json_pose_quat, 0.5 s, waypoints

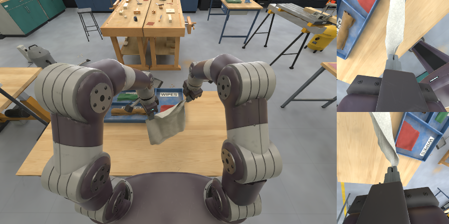R 523 -114 1155, 21 3 -98, 84 50 20, 2. L 402 88 1156, -1 -2 -100, -87 -50 2, 2. Base. Head 0 52. Camera 18 0 1689, 61 0 -79, 0 -100 0
{"right": {"position": [0.523, -0.114, 1.155], "rotation": [0.085, 0.496, 0.861, 0.067], "gripper": 0.002}, "left": {"position": [0.402, 0.088, 1.156], "rotation": [0.010, 0.866, -0.500, 0.001], "gripper": 0.002}, "base": [0.000, 0.000, 0.000], "head": [0.000, 0.909]}

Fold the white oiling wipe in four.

{"right": {"position": [0.535, -0.050, 1.151], "rotation": [0.088, 0.497, 0.859, 0.088], "gripper": 0.000}, "left": {"position": [0.412, 0.157, 1.151], "rotation": [0.004, 0.864, -0.504, 0.002], "gripper": 0.000}}
